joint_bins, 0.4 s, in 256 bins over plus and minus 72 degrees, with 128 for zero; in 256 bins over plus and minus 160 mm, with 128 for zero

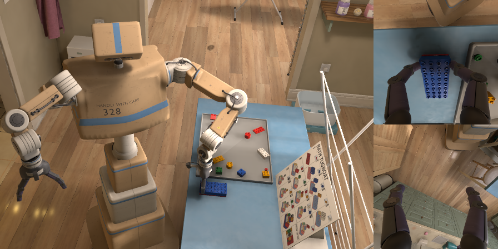R joints 133 -12 115 86 78 42 110, 406 -394 367, 0 0 -100, 0 100 0, 126, tips 0 -74 146, 0 74 147. L joints 82 38 -115 103 -62 -14 125, 338 281 32, 1 0 -100, -88 47 -1, 56, tips 0 35 145, 0 -38 146. Torso joints 608. Base. Camera 1354 -312 1431, -68 33 -66, 40 92 5

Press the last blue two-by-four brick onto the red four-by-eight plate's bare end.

128 128 128 127 128 128 129 255 128 128 128 128 128 128 125 127 128 124 130 127 126 84 128 128 128 128 128 128 128 128 128 128
